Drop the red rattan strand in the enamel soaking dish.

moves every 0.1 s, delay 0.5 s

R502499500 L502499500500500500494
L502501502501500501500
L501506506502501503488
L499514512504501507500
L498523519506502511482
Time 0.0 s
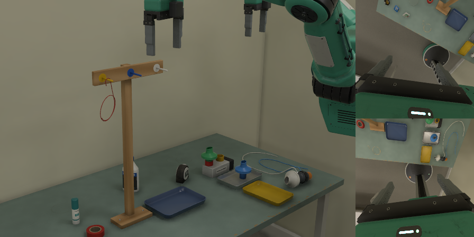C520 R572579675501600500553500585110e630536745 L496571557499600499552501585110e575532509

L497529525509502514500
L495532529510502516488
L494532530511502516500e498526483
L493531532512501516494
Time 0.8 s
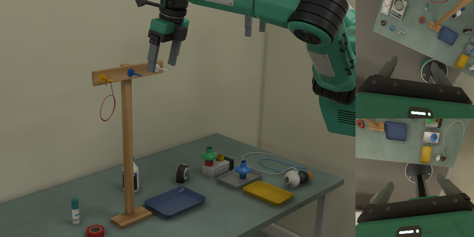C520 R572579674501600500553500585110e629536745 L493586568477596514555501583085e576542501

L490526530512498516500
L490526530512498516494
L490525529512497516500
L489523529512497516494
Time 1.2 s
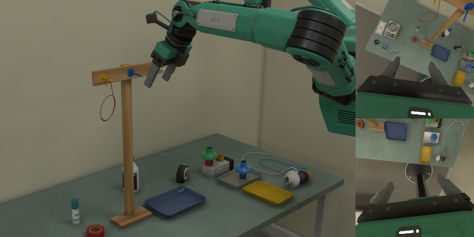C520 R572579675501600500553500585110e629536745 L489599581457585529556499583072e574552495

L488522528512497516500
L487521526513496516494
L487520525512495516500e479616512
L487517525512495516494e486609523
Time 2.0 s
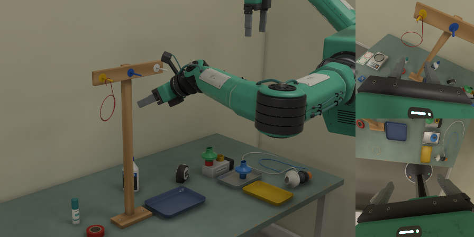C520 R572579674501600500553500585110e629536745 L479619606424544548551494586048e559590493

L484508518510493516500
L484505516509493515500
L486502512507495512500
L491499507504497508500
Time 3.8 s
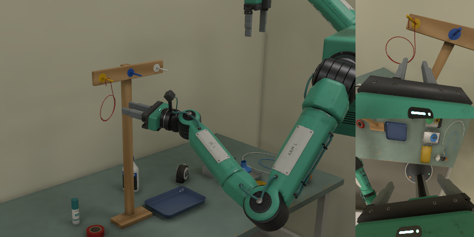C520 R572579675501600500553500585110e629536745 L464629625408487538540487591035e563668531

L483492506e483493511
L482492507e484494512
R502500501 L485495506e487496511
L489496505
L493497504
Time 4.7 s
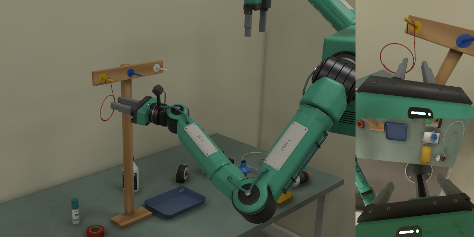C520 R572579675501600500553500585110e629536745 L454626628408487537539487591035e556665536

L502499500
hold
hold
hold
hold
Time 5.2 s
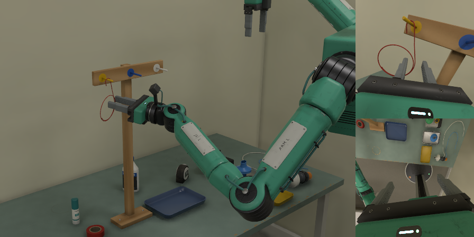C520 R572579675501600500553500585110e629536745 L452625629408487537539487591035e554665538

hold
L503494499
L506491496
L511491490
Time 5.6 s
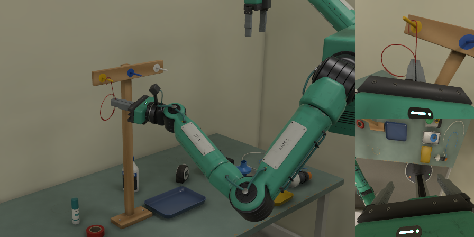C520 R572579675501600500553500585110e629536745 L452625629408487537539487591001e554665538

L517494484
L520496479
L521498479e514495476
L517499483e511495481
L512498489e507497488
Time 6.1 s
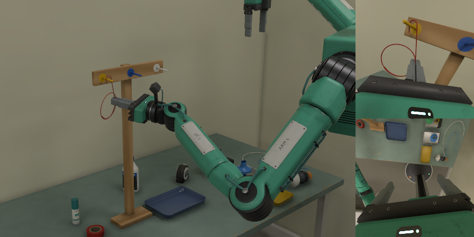C520 R572579675501600500553500585110e629536745 L453624628408487537539487591001e554664537

L506499496e503500496
hold
hold
L502498500
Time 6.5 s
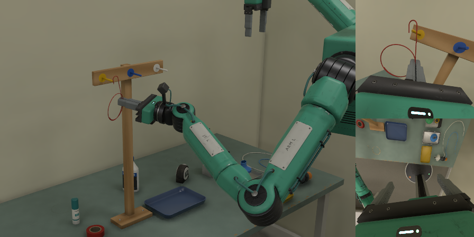C520 R572579674501600500553500585110e629536745 L460623621408487537539487591001e559662527

hold
hold
L502499500
hold
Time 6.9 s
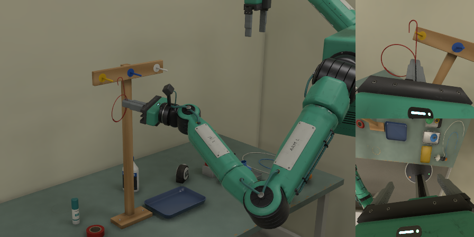C520 R572579675501600500553500585110e629536745 L463623618408487537539487591001e561661524

hold
hold
L504503501501499498500
L506509504501498495500
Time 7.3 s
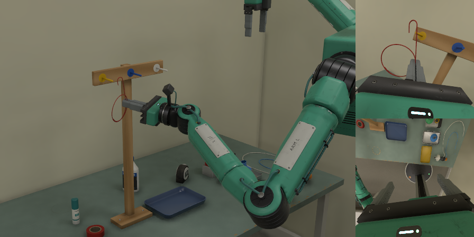C520 R572579675501600500553500585110e629536745 L463623617408487537539487591001e561661524

L510517508501496491500
L513524512501495488500
L516531515501494485500e499513520
L517533517501493484500e499515525
L518534518501492483500e500517530
L518535518501492482500e501518533
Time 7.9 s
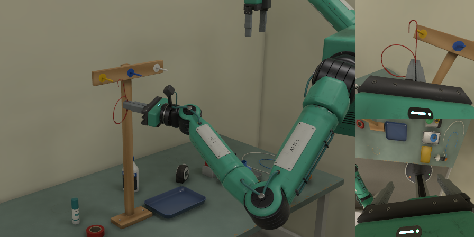C520 R572579675501600500553500585110e629536745 L464625618407490536537485592001e562662524

L517535519502493482500e501518535
L516534520502493482500e501517537
L516534520501493482500e501515538
L517532521501492483500e502514540
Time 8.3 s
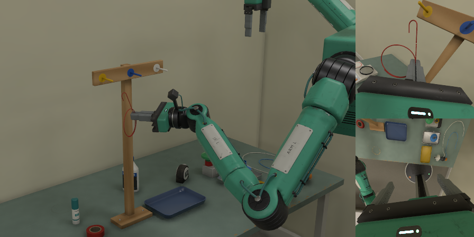C520 R572579675501600500553500585110e629536745 L469637623404508528525477594001e562667532

L517532522501492483500e502513540
L516531523502493483500e502510540
L515532523502493482500
L515531524501493482500
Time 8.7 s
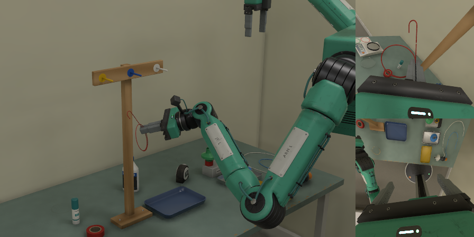C520 R572579675501600500553500585110e629536745 L475652631407532518508471595001e563675545

L514530525501492482500
L514529526502492483500
L514529526502493483500
L514528527501493483500
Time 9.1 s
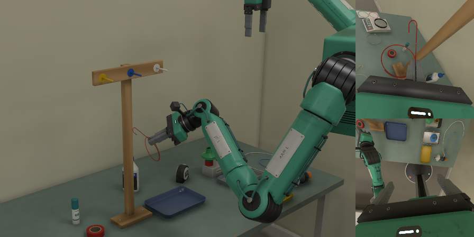C520 R572579675501600500553500585110e629536745 L482666640416554509490469595001e564680561

L513527528501493482500
L513527529502493482500e500493538
L513528528502493483500
L513528527502492483500
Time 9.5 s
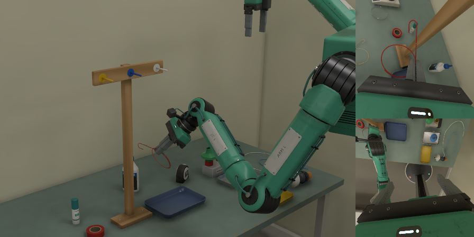C520 R572579675501600500553500585110e629536745 L487679650432573502472472592001e567683578

L513529527502493483500
L513530527502493483500
L513532527501493483500
L513532526501493483500
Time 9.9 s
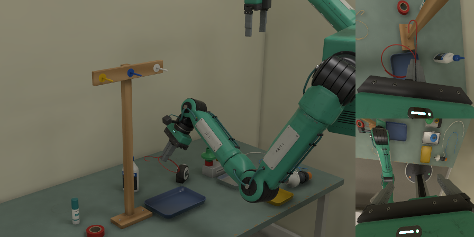C520 R572579675501600500553500585110e629536745 L492691662452588497457479588001e568681594

L513533523502493484500
L512533519502494486500
L510526513502496490500
L506516507501497494500
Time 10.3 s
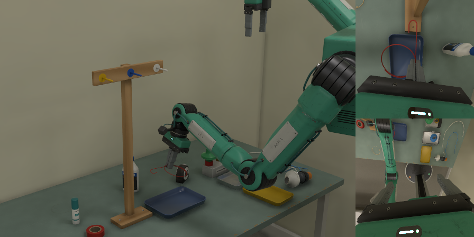C520 R572579675501600500553500585110e629536745 L497704673476597496443490582001e570678608

L503507502
L501501500
hold
hold
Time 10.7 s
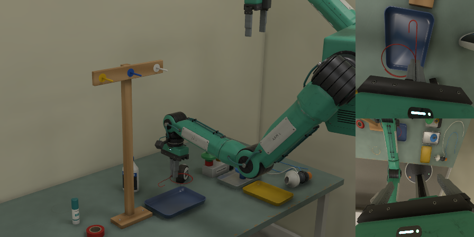C520 R572579675501600500553500585110e629536745 L502719683500600496435503576001e569672620

hold
L500499499
L499499498
hold
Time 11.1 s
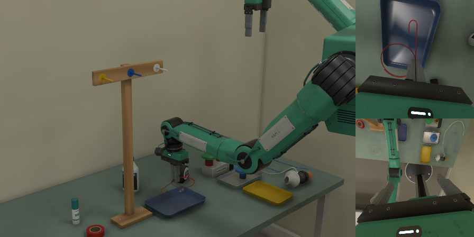C520 R572579675501600500553500585110e629536745 L503723685505600497433506574001e568670622

hold
hold
L500504498
L498511497
L497521495
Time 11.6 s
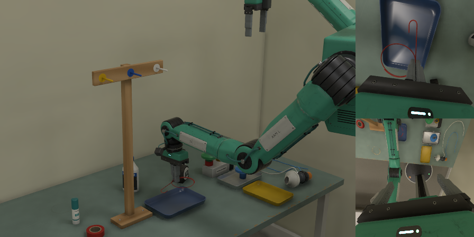C520 R572579675501600500553500585110e629536745 L503723685505600497433506574001e568670622

L496526494
L497526495
L499521497
L501516499
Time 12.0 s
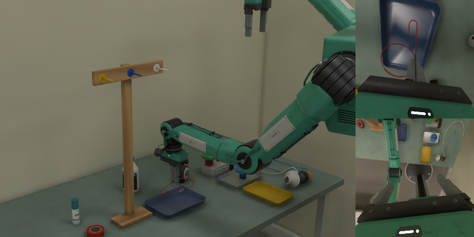C520 R572579675501600500553500585110e629536745 L502725684505600497433506574001e568670622

L501511499
L501505500
hold
hold
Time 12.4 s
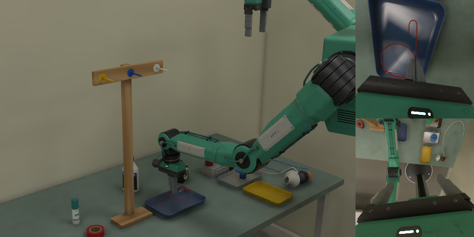C520 R572579675501600500553500585110e629536745 L500735683505600496433506574001e567669622

hold
L501498499500500500519
hold
hold
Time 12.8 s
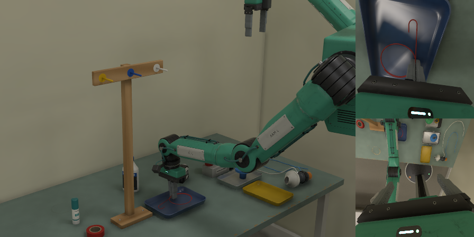C520 R572579675501600500553500585110e629536745 L500740683505600497433506574001e566669622

hold
L501496499
L501491499
L501482499
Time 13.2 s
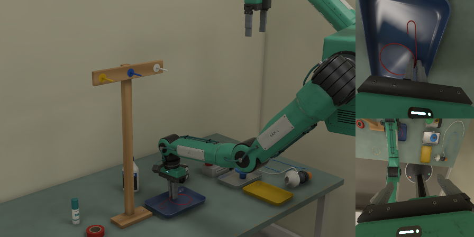C520 R572579675501600500553500585110e629536745 L500740683505600497433506574017e566669622

L501472499
L506464497500500500540
L513459494500500500540e506509492
L518459492500500500540
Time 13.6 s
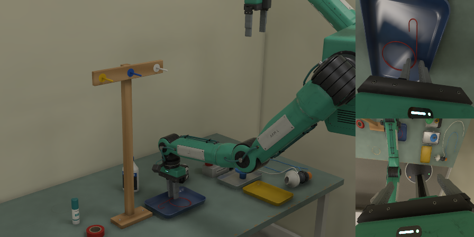C520 R572579675501600500553500585110e629536745 L500739683505600497433506574020e566669622

L521462491500500500540
L520469492500500499540
L515479494499500499540
L508488496499500499527
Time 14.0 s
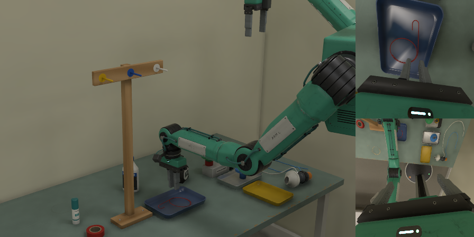C520 R572579675501600500553500585110e629536745 L502727682505600497433506574030e568671621

hold
hold
hold
hold
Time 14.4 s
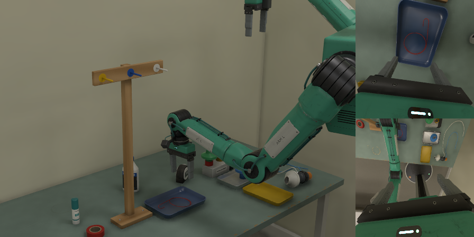C520 R572579675501600500553500585110e629536745 L510712679505600497433505574094e573676617

hold
hold
hold
R501499499
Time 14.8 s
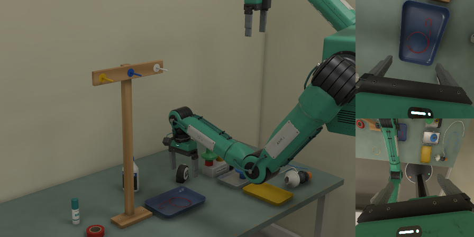C520 R572579675501600500553500585110e629536745 L511711678505600496433506574110e574676617

hold
hold
hold
hold
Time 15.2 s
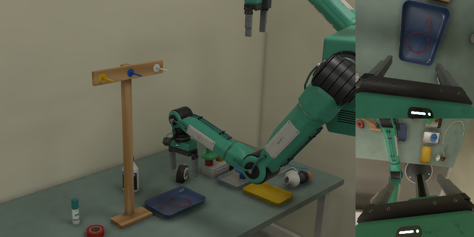C520 R572579675501600500553500585110e629536745 L511711678506600496433506574110e574676617

hold
hold
hold
hold
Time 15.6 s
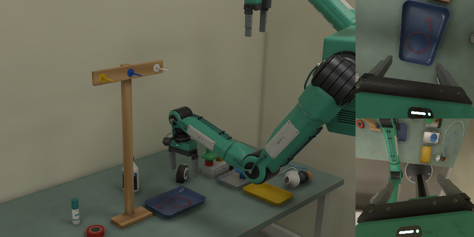C520 R572579675501600500553500585110e629536745 L511711678506600496433506574110e574676617

done
